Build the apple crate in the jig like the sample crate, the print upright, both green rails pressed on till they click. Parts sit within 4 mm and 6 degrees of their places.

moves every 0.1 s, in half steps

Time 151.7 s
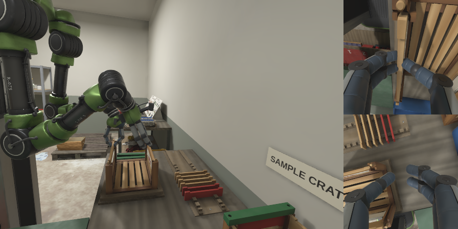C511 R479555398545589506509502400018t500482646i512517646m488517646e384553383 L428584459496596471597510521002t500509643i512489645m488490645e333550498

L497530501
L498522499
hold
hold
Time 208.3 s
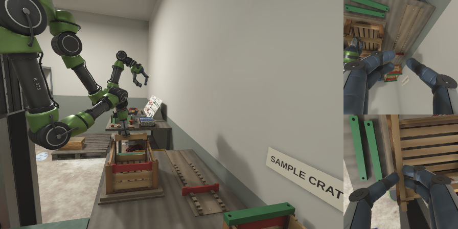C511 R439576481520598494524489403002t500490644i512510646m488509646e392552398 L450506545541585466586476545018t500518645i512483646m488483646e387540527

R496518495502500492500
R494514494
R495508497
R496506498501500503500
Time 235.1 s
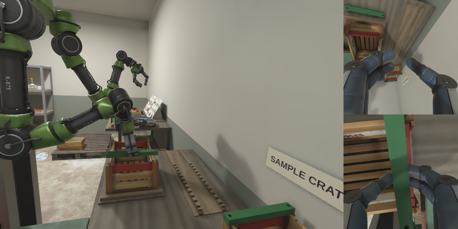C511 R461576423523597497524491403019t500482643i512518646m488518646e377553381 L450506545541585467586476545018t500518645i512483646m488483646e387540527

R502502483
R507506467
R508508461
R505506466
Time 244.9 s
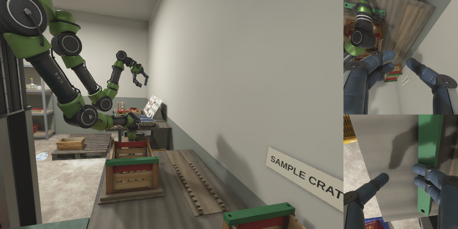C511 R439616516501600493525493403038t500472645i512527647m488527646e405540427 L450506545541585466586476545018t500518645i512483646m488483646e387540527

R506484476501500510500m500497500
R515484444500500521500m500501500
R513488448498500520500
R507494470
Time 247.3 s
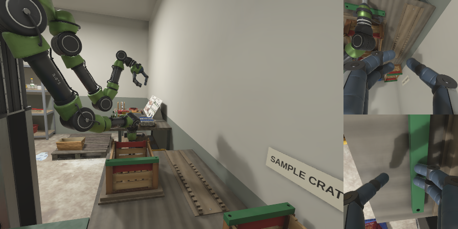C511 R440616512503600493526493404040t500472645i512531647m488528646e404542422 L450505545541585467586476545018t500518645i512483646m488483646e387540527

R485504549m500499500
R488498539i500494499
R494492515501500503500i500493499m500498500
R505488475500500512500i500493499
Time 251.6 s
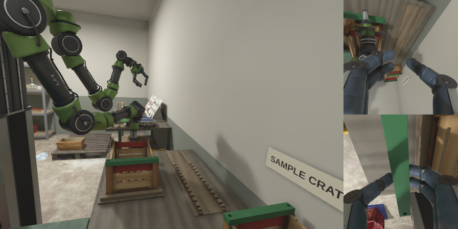C511 R442597504492599491527494404019t500482643i512518646m488518646e405544418 L450506545541585466586476545018t500518645i512483646m488483646e387540527

R506398444496502500500
R508414445
R506438451497504501500
R506456460
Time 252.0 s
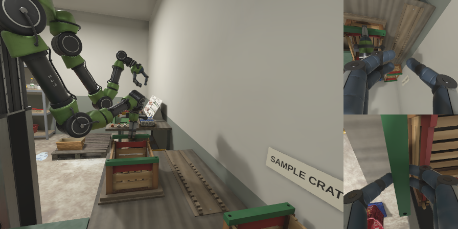C511 R443580494492599490526492404019t500482643i512518646m488518646e405546414 L450506545541585466586476545018t500518645i512483646m488483646e387540527

R503472470498502499500
R503478479
R501486482
R501488487
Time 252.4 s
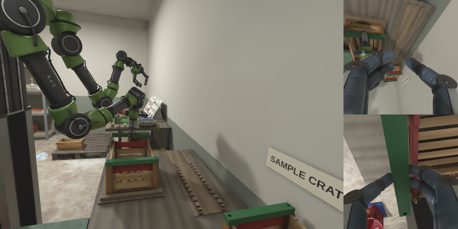C511 R444577490492599489525492404019t500482643i512518646m488518646e404546412 L450506545541585466586476545018t500518645i512483646m488483646e387540527

hold
hold
hold
hold
R502500480
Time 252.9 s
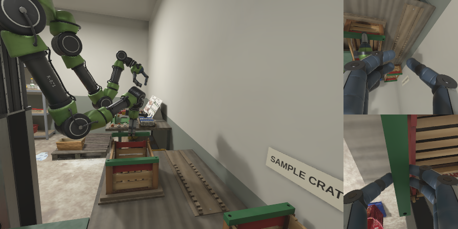C511 R444576490492599489525492404019t500482643i512518646m488518646e404546412 L450506545541585466586476545018t500518645i512483646m488483646e387540527

R506500464
R507502458
R508502465500498500500
R504506477
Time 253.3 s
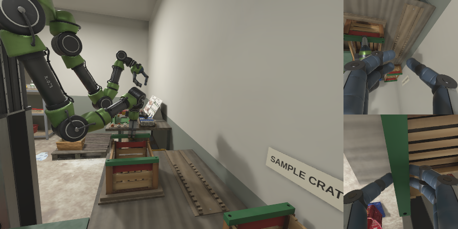C511 R446577484492599489526492404019t500482643i512518646m488518646e403548409 L450505545541585467586476545018t500518645i512483646m488483646e387540527

R501508489
R500510496
R498508499
R499508497
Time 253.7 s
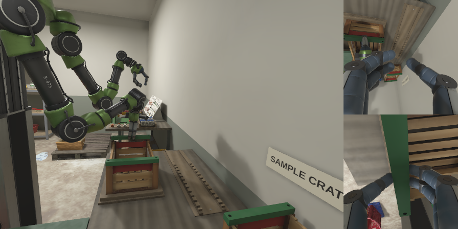C511 R446579483492599489526491404019t500482643i512518646m488518646e403548408 L450506545541585466586476545018t500518645i512483646m488483646e387540527

R499506497
hold
Rt500533481i500469484m500469484
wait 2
R498504499
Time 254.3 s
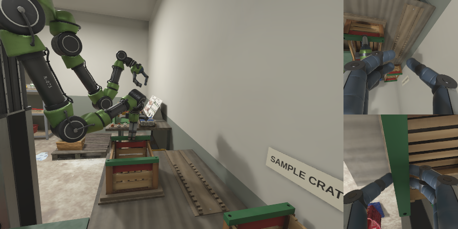C511 R446580483492599489526491404019t500482643i512518646m488518646e403548408 L450506545541585466586476545018t500518645i512483646m488483646e387540527

R498510499498500499500
R498514499
R499516497
R497514496
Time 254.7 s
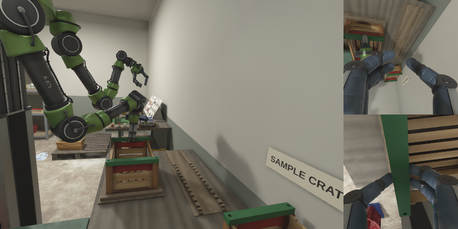C511 R446581483492599488526490404019t500482643i512518646m488518646e403548408 L450506545541585466586476545018t500518645i512483646m488483646e387540527

R497518496
R497522496
R499526497
R497528496t500534480i500471486m500469485
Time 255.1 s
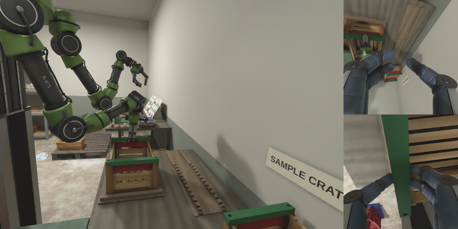C511 R446582483493599489526491404019t500483643i512518646m488518646e403548408 L449505545541585467586476545018t500518645i512483646m488483646e387540527

R500528496
R500528496
hold
R499526493
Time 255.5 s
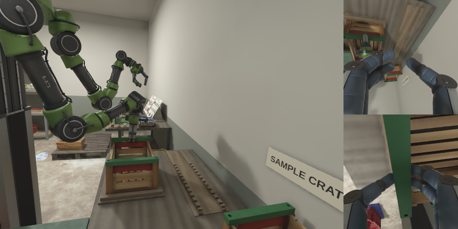C511 R446583484493599489526491404018t500484641i512520646m488520646e403548408 L449505545541585467586476545018t500518645i512483646m488483646e387540527

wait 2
R499516493
R499508493
R499500493
R499494493
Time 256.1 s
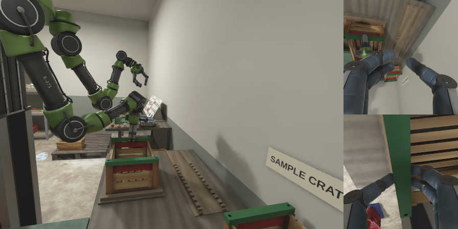C511 R446582484493599488526490404019t500484642i512520646m488520646e403548408 L450506545541585466586476545018t500518645i512483646m488483646e387540527

R499494493
hold
R498494495
hold
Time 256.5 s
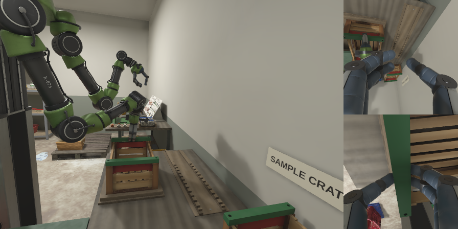C511 R446582483492599488526491404019t500484642i512520646m488519646e403548407 L450505545541585467586476545018t500518645i512483646m488483646e387540527

hold
R497498496
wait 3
Rt500528485i500473489m500472488
Rt500513495i500488496m500488496
R498496495t500499500i500501500m500501500
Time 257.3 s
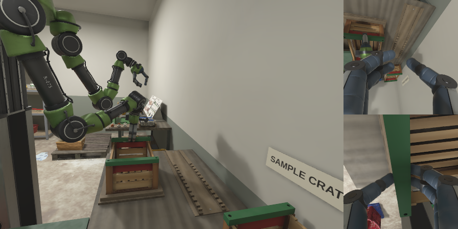C511 R446582483492599488526491404019t500483642i512520646m488520647e403548407 L450506545541585466586476545018t500518645i512483646m488483646e387540527

Rt500498500i500502500m500502500
R498496495t500498500i500503500m500503500
Rt500498500i500504500m500504500
R497498496t500491501i500508500m500509500
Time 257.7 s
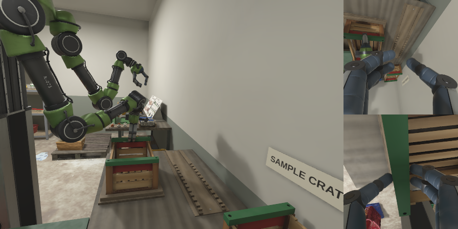C511 R446582483492599488526490404028t500479643i512524647m488524647e403548407 L450505545541585466586476545018t500518645i512483646m488483646e387540527

Rt500488502
Rt500489502i500506500
Rt500495502i500503500
Rt500499501
hold
R499498497
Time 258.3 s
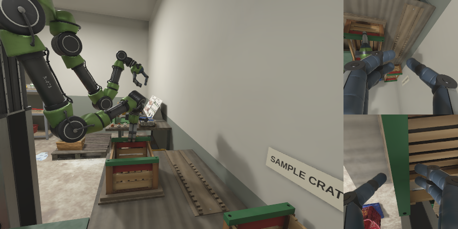C511 R446582483492599488526490404045t500468645i512530647m488531647e403548407 L450506545541585466586476545018t500518645i512483646m488483646e387540527

R499486497
R499470497
R495452502
R488438505
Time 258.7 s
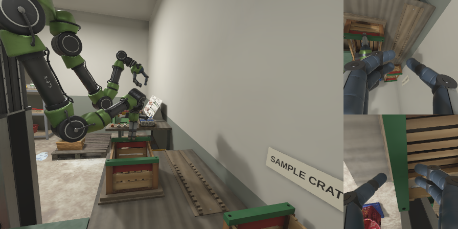C511 R446578483492599488526490404045t500468645i512530647m488531647e403548408 L450506545541585466586476545018t500518645i512483646m488483646e387540527

R473422519
R458408531
R442398543
R434394548
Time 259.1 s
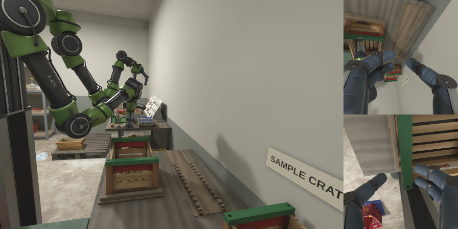C511 R440563488493599488526490404045t500468645i512530647m488531647e405545414 L450506545541585467586476545018t500518645i512483646m488483646e387540527

R434398548
R439404544
R450420536
R460438526
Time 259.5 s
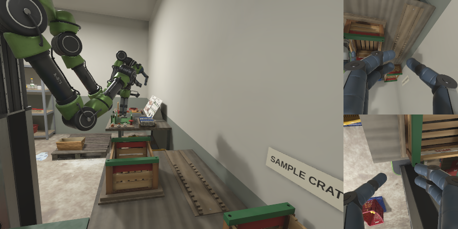C511 R429546496493599488526490404045t500468645i512530647m488531647e405541424 L450506545541585466586476545018t500518645i512483646m488483646e387540527

R475462516
hold
R496494500
hold
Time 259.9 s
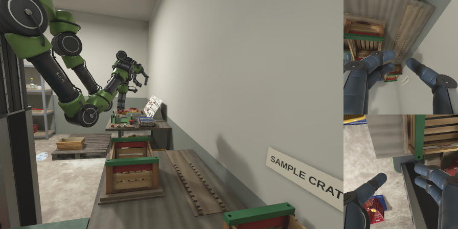C511 R426542499493599488526490404045t500468645i512530647m488531647e405539428 L450506545541585466586476545018t500518645i512483646m488483646e387540527

hold
hold
hold
hold
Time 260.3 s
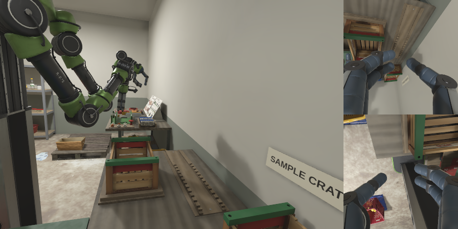C511 R426542499492599488526490404045t500468645i512530647m488531647e405539428 L450506545541585467586476545018t500518645i512483646m488483646e387540527

hold
hold
